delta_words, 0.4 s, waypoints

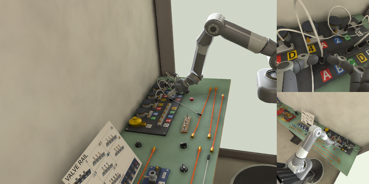R 132 955 1789, -52 65 55, 71 -3 71, 22, tips 0 -24 158, 30 124 157, 0 22 160, -30 124 157. Base. Camera 1019, -6 46 89, 99 12 0

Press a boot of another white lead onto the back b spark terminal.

R up 2 away 1 tipnear 6 tipright 5 open 1t500500500i500500501m500501500r500500500 B500500500
